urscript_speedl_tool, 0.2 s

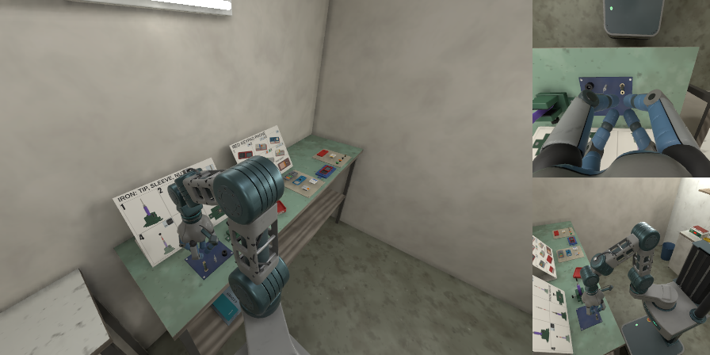R -228 610 451, -1 100 0, -100 -1 -8, 18, tips 0 -18 158, 18 0 157, 0 19 158, -19 0 158. Base. Camera 733, 0 56 83, 100 0 0

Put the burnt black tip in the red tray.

speedl(in_tool([-0.039, -0.024, -0.220, 0.00, 0.00, 0.00]), a=5)
rq_move(228)
set_thumb([0.000, 0.000, 0.000])
set_index([0.000, 0.000, 0.000])
set_middle([0.000, 0.000, 0.000])
set_ring([0.000, 0.000, 0.000])
set_base([0.000, 0.000, 0.00])
